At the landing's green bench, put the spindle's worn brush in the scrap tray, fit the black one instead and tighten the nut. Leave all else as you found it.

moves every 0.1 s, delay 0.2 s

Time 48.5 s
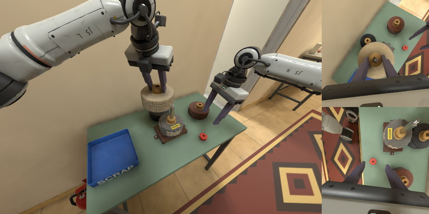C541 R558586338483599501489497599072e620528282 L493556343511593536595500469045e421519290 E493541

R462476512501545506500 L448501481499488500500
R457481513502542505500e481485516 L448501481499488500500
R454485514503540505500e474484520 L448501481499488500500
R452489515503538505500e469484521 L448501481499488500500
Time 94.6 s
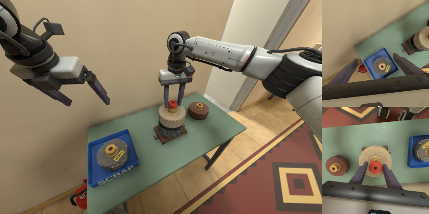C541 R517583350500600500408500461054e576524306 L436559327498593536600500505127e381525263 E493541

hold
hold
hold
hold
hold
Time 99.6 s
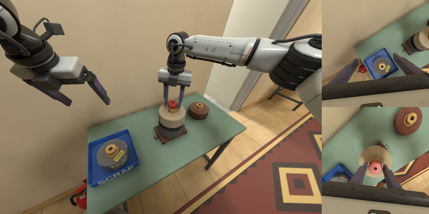C541 R517583351500600500598500478055e576517305 L436559327498593536600500505127e381525263 E493541

R500500500500443500500
R500500500500443500500
R500500500500443500500
R500500500500443500500
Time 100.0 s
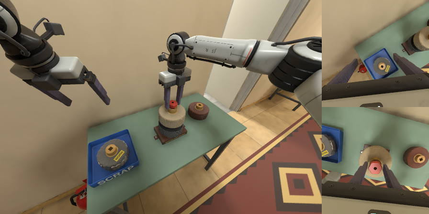C541 R517583350500600500579500561055e576518305 L436559327498593536600500505127e381525263 E493541

R500500500500443500500
R500500500500443500500
R500500500500442500500
R500500500500442500500
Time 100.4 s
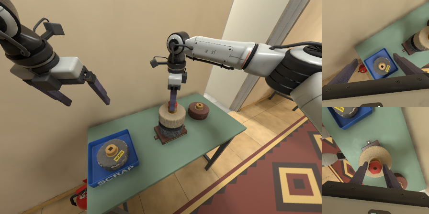C541 R516583350500600500494500600055e577521305 L436559327498593536600500505127e381525263 E493541

R500500500500443500500
R500500500500443500500
R500500500500443500500e500500500
R500500500500443500500
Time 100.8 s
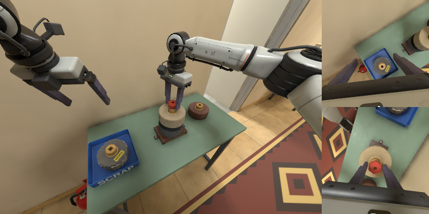C541 R517583350500600500426500567055e577523306 L436559327498593536600500505127e381525263 E493541

R500500500500443500500
R501500500500443500500
R500500500500452500460
R500501500500474500460
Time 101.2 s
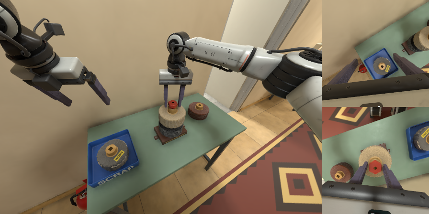C541 R517583351500600500403500476055e577524306 L436559327498593536600500505127e381525263 E493541

R500500500500493500460
hold
R500500500500500500500
hold
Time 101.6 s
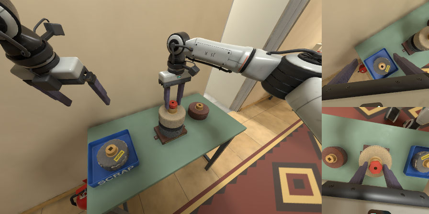C541 R517583350500600500411500455055e577524306 L436559327498593536600500505127e381525263 E493541

R500500500500500499490
R500500500500500499490
R500500500500508500490
R500500500500529499500
R500500500500546499500
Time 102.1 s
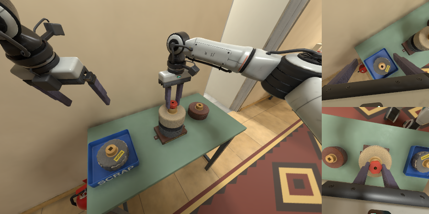C541 R517583350500600500411500455043e576524306 L436559327498593536600501505127e381525263 E493541

R500500500500552499500
R500500500500552499500e499495499
R500500500500552499500
R500500500500553500500
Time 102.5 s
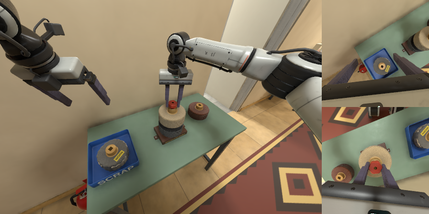C541 R517583350500600500402500522043e577523306 L436559327498593536600501505127e381525263 E493541

R500500500499553500500
R500500500499553500500
R499500500499553500500
R499500500499552500500
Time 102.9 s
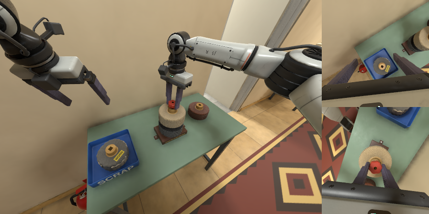C541 R517583350499600500448499585043e577522305 L436559327498593536600501505127e381525263 E493541

R499500500499552500500e499495499
R499500501499553500500
R499500501499553500500
R499500501499552500500
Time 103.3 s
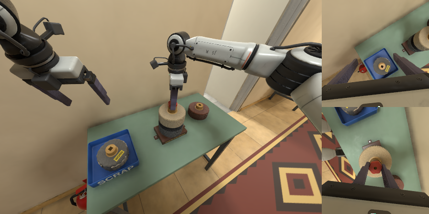C541 R517583350500600501525499597043e577520305 L436559327498593536600501505127e381525263 E493541

R499500501499552500500
R499500501500553501500
R500500501500553501500
R500500501500553501500e499493499
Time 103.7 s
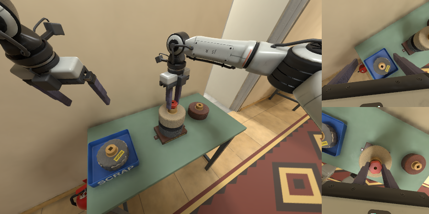C541 R517583350500600501587499550043e577519305 L436559327498593536600501505127e381525263 E493541

R500500501500553501500
R500500501500544501500
R500500501500524501500
hold
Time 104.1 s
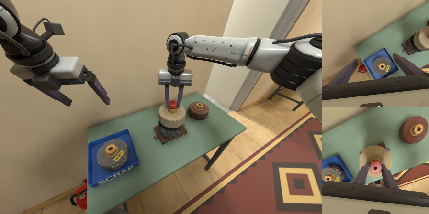C541 R517583350501600500596500474043e576516304 L436559327498593536600500505127e381525263 E493541

hold
R500500501500505501500
R500500501500509501500
R500500501500511501500
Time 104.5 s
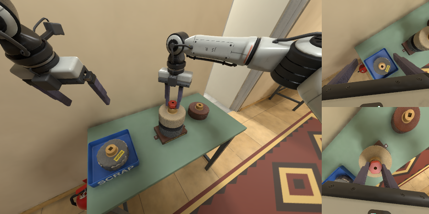C541 R517583350501600500592500460043e576516304 L436559327498593536600500505127e381525263 E493541

R500500501500511501500
R500500501500511501500
R500500501500511501500
R500500501500512501500
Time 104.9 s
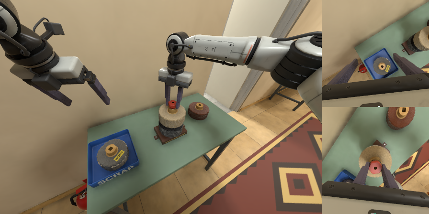C541 R517583350501600500585499447043e576516304 L436559327498593536600500505127e381525263 E493541

R500500501500512501500
R500500501501512500500
R500500501501512500500
R500500501501510500500
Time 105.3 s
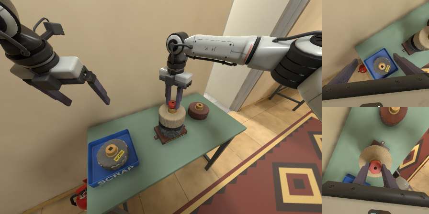C541 R517583350501600500574499433043e576516304 L436559327498593536600500505127e381525263 E493541

R500500501500508500500
R500500500500499500500
hold
hold
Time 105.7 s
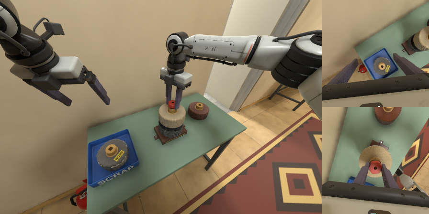C541 R517583350501600500568500426043e576516304 L436559327498593536600501505127e381525263 E493541

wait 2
R500500500500502500500
R500500501500507501500
R500500501500512501500
R500500501500514500500
R500500501500511500500
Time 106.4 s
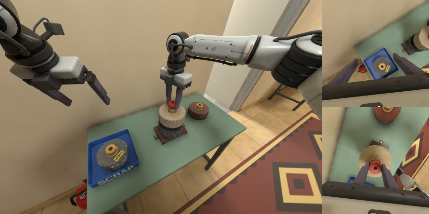C541 R517583350500600500565500424043e576516304 L436559327498593536600500505127e381525263 E493541

hold
hold
R499500500500504500523
hold
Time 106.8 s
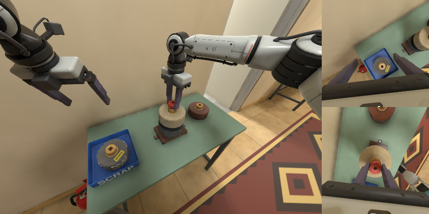C541 R517583350500600500559500419043e576515304 L436559327498593536600501505127e381525263 E493541

hold
hold
R500501500
hold
R500499500500501500508
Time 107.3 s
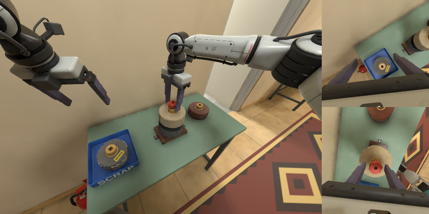C541 R517583350500600500557500418066e576515304 L436559327498593536600500505127e381525263 E493541

R500490500
R501479499500500500517
R506466498501497499500
R513459496503492499511
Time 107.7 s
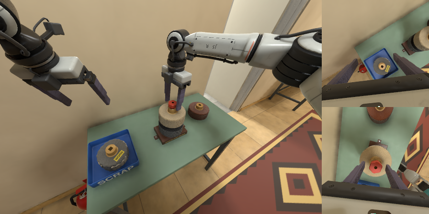C541 R517579350500600500556500417091e576513304 L436559327498593536600500505127e381525263 E493541

R528466491505483498500
R543478486508475496509
R549485484509471495500
R550488484509470495509
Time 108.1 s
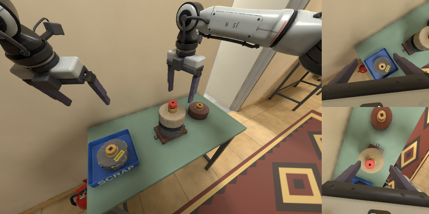C541 R529565347503600509574504433111e588507298 L436559327498593536600500505127e381525263 E493541

R549489484509470495500
R548490484509471495507
R542491486508475495500e543509466
R534492489506479496500e533508469
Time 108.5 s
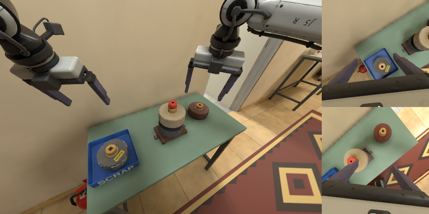C541 R547560340502597523595505469126e606508288 L436559327498593536600500505127e381525263 E493541

R522494493504486497500
R512498496502493498500
R505499499
hold
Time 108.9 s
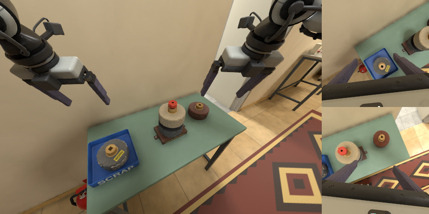C541 R561557336499594533600502497127e622512274 L436559327498593536600500505127e381525263 E493541

hold
hold
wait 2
R500501500
hold
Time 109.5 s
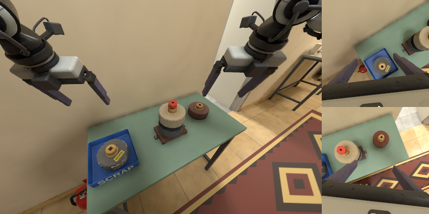C541 R561557336500595532600501497127e622512274 L436559327498593536600501505127e381525263 E493541

hold
hold
hold
hold
hold
